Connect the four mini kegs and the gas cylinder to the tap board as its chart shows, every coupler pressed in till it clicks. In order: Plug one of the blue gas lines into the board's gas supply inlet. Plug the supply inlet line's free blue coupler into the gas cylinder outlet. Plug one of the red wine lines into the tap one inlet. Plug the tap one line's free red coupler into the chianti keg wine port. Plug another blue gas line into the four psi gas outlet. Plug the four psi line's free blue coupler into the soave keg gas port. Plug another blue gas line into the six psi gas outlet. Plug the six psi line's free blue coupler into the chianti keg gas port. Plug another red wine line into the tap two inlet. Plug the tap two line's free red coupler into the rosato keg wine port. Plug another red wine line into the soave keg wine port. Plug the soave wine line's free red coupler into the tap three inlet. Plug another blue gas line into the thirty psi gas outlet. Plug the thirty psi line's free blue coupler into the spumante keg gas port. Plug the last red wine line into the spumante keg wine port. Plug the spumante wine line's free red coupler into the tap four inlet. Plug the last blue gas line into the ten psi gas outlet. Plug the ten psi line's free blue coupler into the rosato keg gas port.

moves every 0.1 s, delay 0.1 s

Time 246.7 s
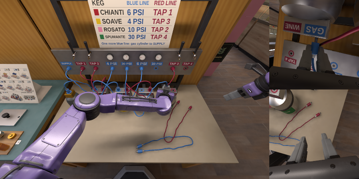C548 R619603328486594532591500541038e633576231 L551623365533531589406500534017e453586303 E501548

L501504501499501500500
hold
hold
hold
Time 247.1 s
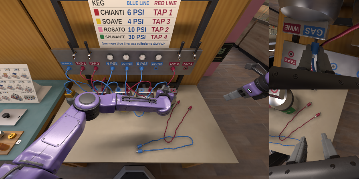C548 R619603328486594532591500541038e633576231 L551624365533531589406500535017e452586303 E501548

L500504500
L499506500499500501500
L499508501498500501500
L499509501
L499510501
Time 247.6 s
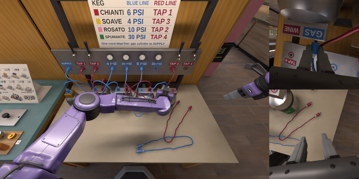C548 R619604328486594532591500541038e633576231 L551625365534531589406500535017e452587303 E501548

L499511501497499501500
R500501502 L499513501
L499514501496499502500e500508498
L499512501e499508498
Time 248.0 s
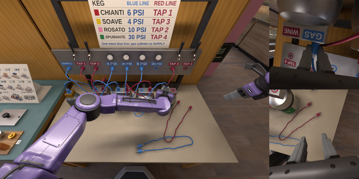C548 R619604328486594532591500541038e633576231 L551626365533532589406500535017e453588303 E501548

L499510501e500504499
L499506501498500500500e499501500
L499502500499500500500
L499501500500500499500
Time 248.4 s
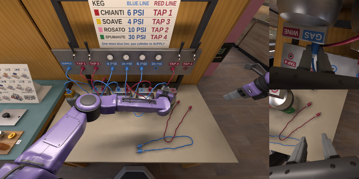C548 R619604328486594532591500541038e633576231 L551626366533532589406500535017e453588303 E501548

hold
hold
hold
hold
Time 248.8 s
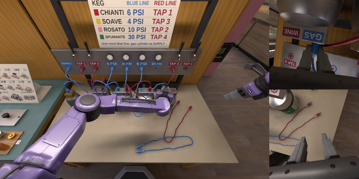C548 R619604328485594532591500541038e633576231 L551626365533531589406500535017e452588303 E501548

L500501500499500500521
hold
hold
L499500500
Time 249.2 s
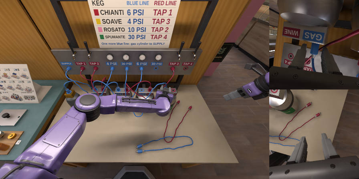C548 R619604328486594531591500541038e633576231 L551626365534532589406500535038e452588303 E501548

R499500501 L499500499
R497498506 L496500493
R494498513499501499500 L492499485
R494506522498507496500 L485498472
R495518530496513492500 L478499463497499500500e477491505
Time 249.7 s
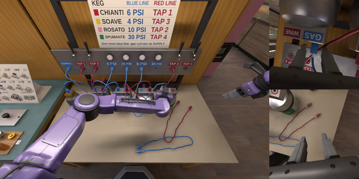C548 R617603331486594531591500540038e632574235 L549626361534532589406501535038e449587304 E501548

R496531537496520488500 L469504455489499498500e468492505
R496539542496525487500 L462508452480498497500e460497503
R493545543497528487500e488494552 L457510453473497496500
R490548542498529489500e483499555 L454512456469495496500
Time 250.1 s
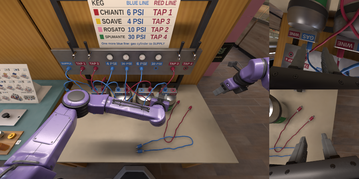C548 R616615345506596526598489517038e630569251 L538628345534544583406508534038e435585305 E501548

R485550539500529493500 L452511461468493495500
R481551537502530496500 L450509465468491495500
R476552533504530500500 L448507468469488494500
R471553529505529504500 L445505471470486494500e450508483
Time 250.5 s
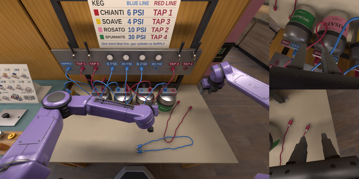C548 R612630357522596520597481485038e624571266 L523631332532568566405523521038e422586303 E501548

R466553523505528510500 L443502474471484494500e450508479
R463553518504526514500 L442500477473482495500e451506476
R465547513504523517500 L441497480476479495500e452501473
R470541508503519517500 L439495483478477495500e454499469
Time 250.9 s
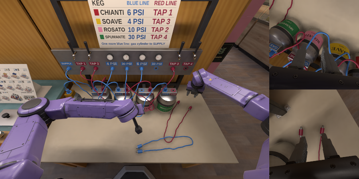C548 R601649366519597517587491451038e615578279 L503632323527586544406533493038e404588296 E501548

R477531504503514515500 L438493487480475495500e454497465
R483523502502510511500 L438492490481474495500e455495461
R491513501501505507500 L438490493483473496500e458492459
L438489495485471496500e461490456
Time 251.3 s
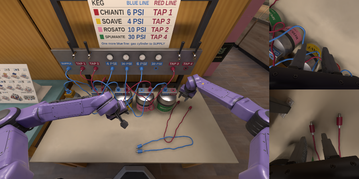C548 R591662369504598517575508434038e611586282 L478629317522594526418533453038e383587280 E501548

L438488497487470496500e467489455
L438487499488470496500
L439486501489470497500
L439486503490469497500
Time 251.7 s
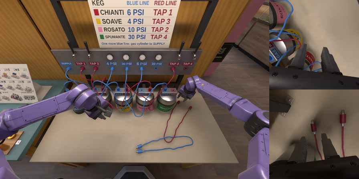C548 R591663369502598517575510434038e612586282 L456625316519596519442527423038e371582263 E501548

L441486505492468497500
L441485506493468496500
L442484507494468496500
L443484508494467496500
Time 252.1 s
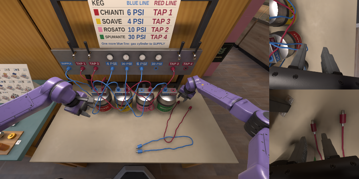C548 R591663369502598517575510434038e612586282 L434620318517597516478520404038e366575248 E501548

L444484509495467496500
L445484511495467496500
L446484511496467496500
L448485512497467495500
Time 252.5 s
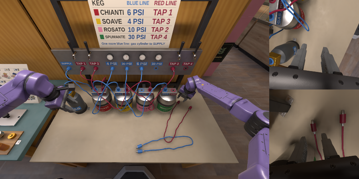C548 R591663369502598517575510434038e612586282 L416615321516597517515514402038e365573240 E501548

L449485512498466495500
L451485513499466494500
L453485514500466493500
L456486514501466493500
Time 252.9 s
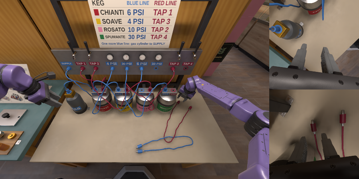C548 R591663369502598517575510434038e612586282 L398609325516597520555508417038e364571235 E501548

L463489512501469493500
L472492511502473494500
L481495508502479495500
L488498506502485496500
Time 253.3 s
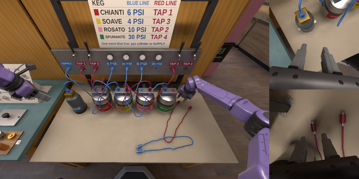C548 R591663369502598517575510434038e612586282 L383605330515595528585502448038e364571233 E501548

L494499503501491497500
L498500501
hold
hold
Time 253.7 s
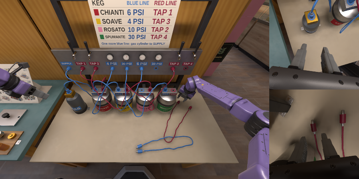C548 R591663369502598517575510434038e612586282 L381604331515594531590499457038e364571233 E501548

R500507502501501500487
R500515504
R501525506501502501500
R501531508502502502500
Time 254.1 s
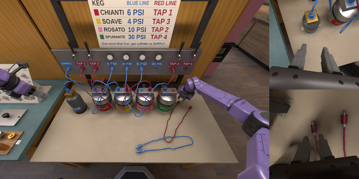C548 R591668370502598518574511433025e610588283 L381604331515594531590499457038e364571233 E501548

R501533506502502502500
R501530504502501502500
R500523503
R500517502
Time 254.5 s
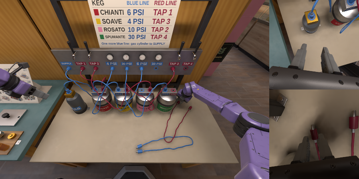C548 R591679372500598520572514432025e606594284 L381604331515594531590499457038e364571233 E501548

R499511501
R501507500
R501504500
hold
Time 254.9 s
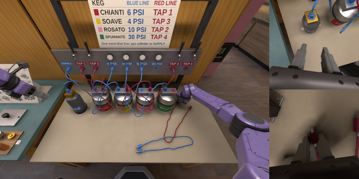C548 R591682372500598520572514432025e605595285 L381604331515594531590499457038e364571233 E501548

hold
R499500500500500500475
hold
hold
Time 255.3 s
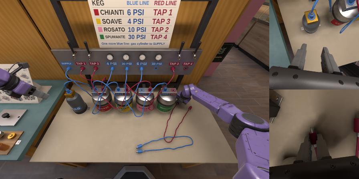C548 R591682372500598520572514432017e605596285 L381604331515594531590499457038e364571233 E501548

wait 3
R501492498
R502484495
R506472488497501500500
R510465481492502500500
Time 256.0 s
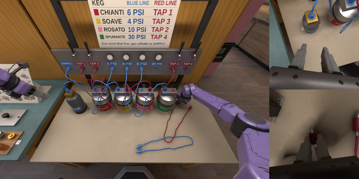C548 R591680371500598520572514432017e606594284 L381604331515594531590499457038e364571233 E501548

R514459470484503500500
R516457462476504499500
R516455457470505499500
R516454456468506500500
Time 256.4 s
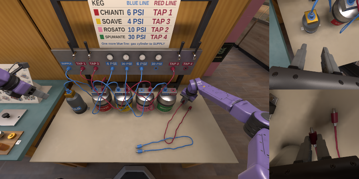C548 R596664360501600501570499428017e612583282 L381604331515594531590499457038e364571233 E501548

R515452456468507500500
R515450456469507500500
R513447456470508500500
R511444457472509500500
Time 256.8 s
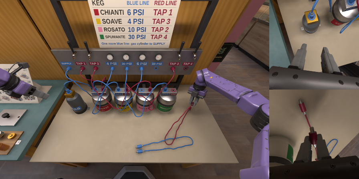C548 R602647344500593464564472428017e611574284 L381604331515594531590499457038e364571233 E501548

R506441459474512502500
R498441462477515504500
R484448470483520508500
R470459480489525512500
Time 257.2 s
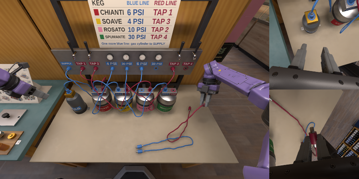C548 R603627330490578439554453430017e612564281 L381604331515594531590499457038e364571233 E501548

R461474494496527515500
R458486505501527517500
R459495514505527518500
R461499520508527519500
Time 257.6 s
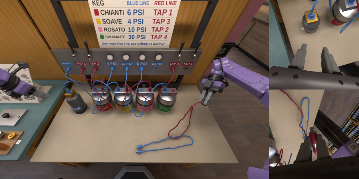C548 R592618328462572442540456419017e617567277 L381604331515594531590499457038e364571233 E501548

R463499524511528520500
R465499528512529520500
R468498530513529521500
R471498532513529521500
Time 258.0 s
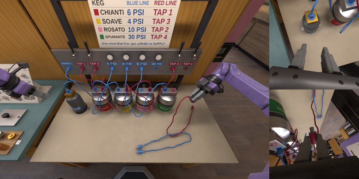C548 R576618337428563472515475404017e623578268 L381604331515594531590499457038e364571233 E501548

R475497534513529521500
R479497535513529521500
R482497536514529521500
R486498536514529520500
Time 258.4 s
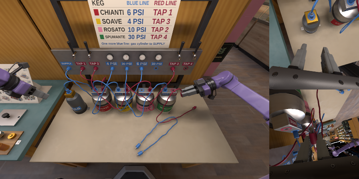C548 R567618349411544509486492401017e626582260 L381604331515594531590499457038e364571233 E501548

R490499535512527518500
R495501531510523515500
R499503526508518512500
R501503520506514509500e498514498
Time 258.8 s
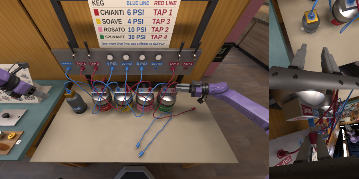C548 R564618360411522541458499409017e627586257 L381604331515594531590499457038e364571233 E501548

R501502512
hold
hold
hold
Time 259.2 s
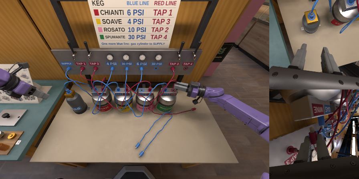C548 R564618364415515550450500414017e627589257 L381604331515594531590499457038e364571233 E501548

hold
hold
hold
hold
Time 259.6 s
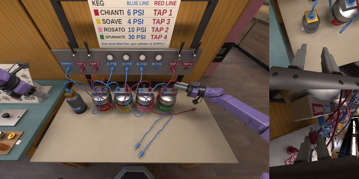C548 R564618364415515550449500414017e627589257 L381604331515594531590499457038e364571233 E501548

R501504500501501502500
R501508500502501503500
R501511500e497512501
R501509501e497511501
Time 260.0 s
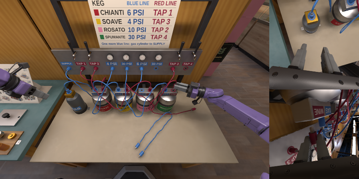C548 R564620364415512551449500414017e626591257 L381604331515594531590499457038e364571233 E501548

R500507500e498509500
R500506500e498507501 Le501497499
R500505500e498507501
R500506500
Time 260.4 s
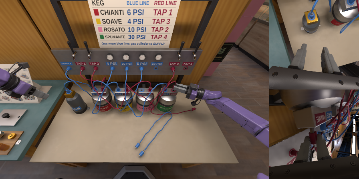C548 R564623364415512551449500414017e625594257 L381604331515594531590499457038e364570233 E501548

R500504500
hold
hold
hold
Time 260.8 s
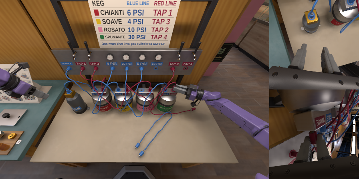C548 R564624365415511551449500414017e625595257 L381604331515594531590499457038e364570233 E501548

hold
R500503501
R500506500499500499500
R501508500
R501510500498500498500
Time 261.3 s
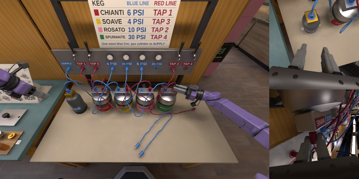C548 R564624364415511551449500414017e625595257 L381604331515594531590499457038e364570233 E501548

R501510500
R501512500498500498500
R501513500497500498500
R502515500
